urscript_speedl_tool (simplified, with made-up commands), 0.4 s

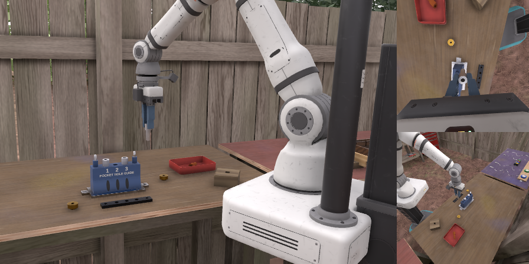R -150 255 1255, 1 100 0, 57 -1 -82, 19. Base. Camera 469, 1 21 98, 100 -3 0

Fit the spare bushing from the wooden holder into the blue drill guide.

speedl(in_tool([-0.197, -0.068, 0.071, 0.00, 0.00, 0.30]), a=5)
rq_move(234)
set_base([0.000, 0.000, 0.000])
